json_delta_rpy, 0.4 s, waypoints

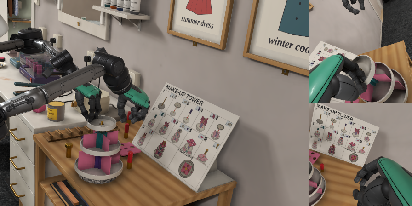R 536 -298 1032, -2 30 -95, 99 10 1, 14, tips 15 32 125, 24 61 125, 6 61 125, -10 40 66, -21 39 59. L 479 -72 945, 13 -12 -98, -66 73 -17, 0, tips 15 -40 124, 23 -54 125, 5 -52 124, -10 -43 56, -22 -42 51. Base. Camera 171 -1254 1432, 40 86 -32, 92 -38 11

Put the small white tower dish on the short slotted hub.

{"right": {"position": {"x": -0.3, "y": -0.1, "z": -0.2}, "grip": 0.13, "thumb": {"thumb_x": 0.1, "thumb_y": 0.3, "thumb_z": -0.5}, "index": {"index_x": 0.0, "index_y": -0.1, "index_z": -0.1}, "middle": {"middle_x": 0.0, "middle_y": -0.1, "middle_z": 0.0}, "ring": {"ring_x": 0.0, "ring_y": 0.0, "ring_z": -0.2}, "little": {"little_x": 0.7, "little_y": 0.1, "little_z": -0.6}}, "left": {"position": {"x": 1.7, "y": -1.4, "z": -1.8}, "rotation": {"roll": 2.6, "pitch": 2.1, "yaw": 0.0}, "thumb": {"thumb_x": 2.2, "thumb_y": -14.2, "thumb_z": -5.2}, "index": {"index_x": -1.4, "index_y": 7.4, "index_z": -3.0}, "middle": {"middle_x": -0.1, "middle_y": 7.2, "middle_z": -3.5}, "ring": {"ring_x": -0.1, "ring_y": -0.3, "ring_z": -0.1}, "little": {"little_x": 0.6, "little_y": 0.5, "little_z": 0.5}}, "base": {"forward": -0.4, "left": 0.2, "turn_left": 0.0}}
